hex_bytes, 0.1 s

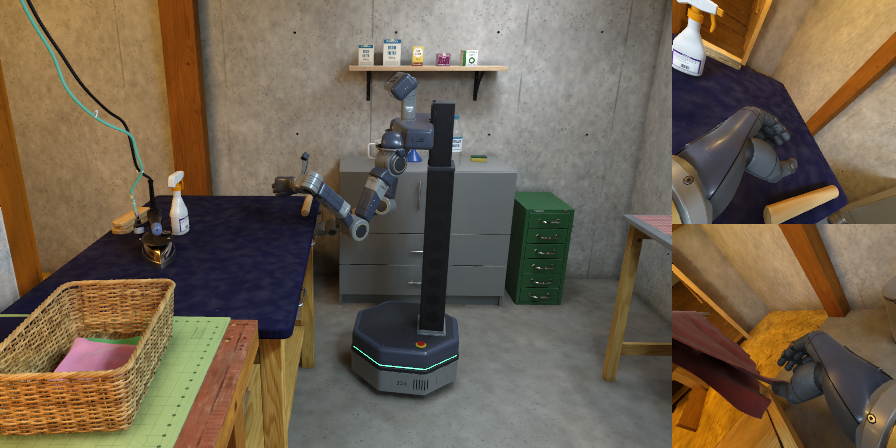R -252 897 2486, -80 28 -53, -55 0 84, 24, tips 15 27 125, 21 66 125, 4 66 125, -12 67 122, -28 69 109. L -194 510 2021, 3 34 94, 100 0 -4, 30, tips 15 -24 125, 21 -69 125, 4 -69 126, -13 -70 122, -27 -72 109. Base. Camera 1511, 0 32 95, 100 0 0

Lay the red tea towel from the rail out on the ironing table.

800800800800800800BEE800800800800800800800800800800800800800800800800800800800800800B1D800800800800800800800800800800800800800800800800800800
